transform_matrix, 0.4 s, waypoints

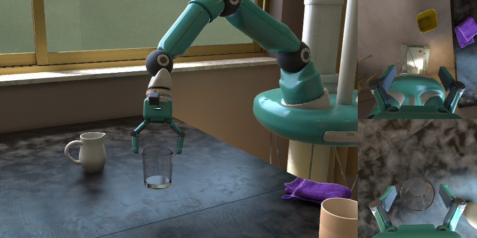R 394 -679 88, 42 -7 -90, -17 -99 0, 96. L 438 -25 285, 0 0 -100, 0 -100 0, 96. Camera 1397 -778 455, -95 14 -27, 15 99 1
right matrix: 0.890 -0.170 0.423 0.394 -0.155 -0.986 -0.069 -0.679 0.428 -0.004 -0.904 0.088; gripper: 0.096
left matrix: 1.000 0.000 -0.001 0.438 0.000 -1.000 0.000 -0.025 -0.001 0.000 -1.000 0.285; gripper: 0.096

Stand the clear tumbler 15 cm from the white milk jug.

right matrix: 0.810 -0.174 0.560 0.392 -0.147 -0.985 -0.093 -0.680 0.567 -0.006 -0.824 0.067
